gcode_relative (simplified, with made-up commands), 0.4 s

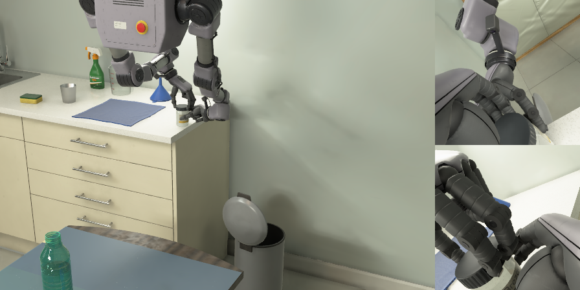R 491 107 957, -26 89 -37, 96 28 0, 50, tips 14 13 124, 23 78 126, 5 77 126, -12 43 56, -28 40 51. L 484 112 1001, 0 0 -100, -8 100 0, 49, tips 15 -12 125, 23 -76 125, 5 -77 125, -11 -40 62, -27 -38 56. Base. Camera -1890 -1195 1859, 84 40 -36, 43 -90 1

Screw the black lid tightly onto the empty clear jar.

T1 G91 G1 X0.0 Y0.0 Z0.0 A0.0 B0.0 C0.0 S34.6
T2 G91 G1 X0.3 Y0.1 Z-0.6 A0.2 B0.0 C-45.3 S34.3
T2 M100 (ring) 0.0 -0.9 -2.8
T2 M100 (little) 0.0 0.0 -1.6
